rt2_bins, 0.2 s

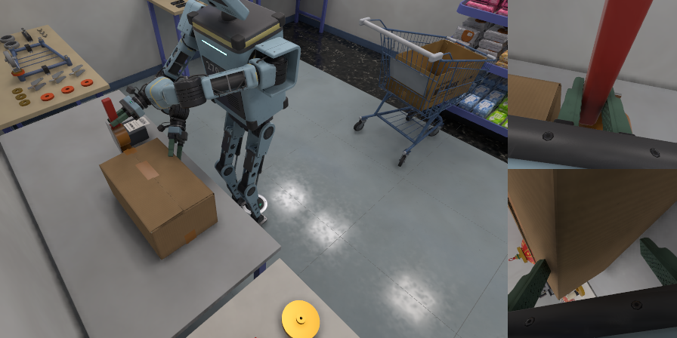R 412 70 151, 58 59 -56, -38 -41 -83, 110. L 561 -110 314, 97 1 -25, 0 -100 -2, 22. Base. Camera 767 1032 1098, -44 -52 -73, -76 65 -1

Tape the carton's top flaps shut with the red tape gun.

0 128 128 128 128 128 128 0 128 132 128 129 128 128 255 128 128 128
